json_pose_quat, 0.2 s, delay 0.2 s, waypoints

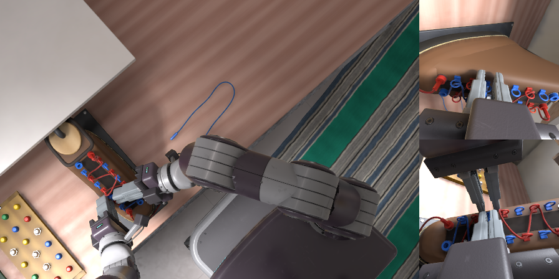R 422 131 1000, 45 81 -38, 70 -7 71, 5. L 433 171 994, 67 -28 -68, 70 -6 71, 15. Base. Camera 258 -5 2266, 8 -9 -99, -73 -69 0
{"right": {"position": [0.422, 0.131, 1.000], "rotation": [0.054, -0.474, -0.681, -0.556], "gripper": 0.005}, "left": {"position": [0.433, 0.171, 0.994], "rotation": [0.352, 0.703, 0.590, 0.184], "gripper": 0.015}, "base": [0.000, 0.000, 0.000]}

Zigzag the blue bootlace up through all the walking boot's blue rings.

{"right": {"position": [0.424, 0.138, 0.999], "rotation": [0.066, -0.462, -0.680, -0.565], "gripper": 0.000}, "left": {"position": [0.433, 0.169, 0.992]}}
